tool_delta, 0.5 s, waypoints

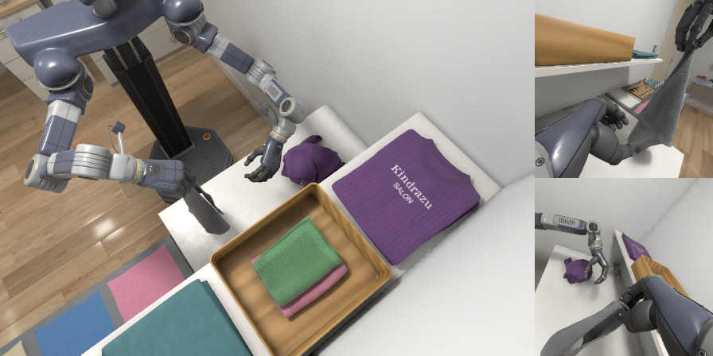R -227 808 314, 18 98 2, 98 -18 8, 0, tips 17 44 122, 22 57 126, 4 54 124, -13 50 122, -28 52 109. L -65 973 419, -72 67 -18, -14 12 98, 32, tips 15 -23 124, 21 -70 125, 4 -71 125, -12 -71 121, -28 -74 109. Base. Camera 1286, 0 93 37, 100 0 0

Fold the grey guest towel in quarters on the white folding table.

R500499499500504476500t500514494i498487495m500497498r500500500l500500500 L496487517502514493499t500500500i500500500m500500500r500500500l500500500 B500500500
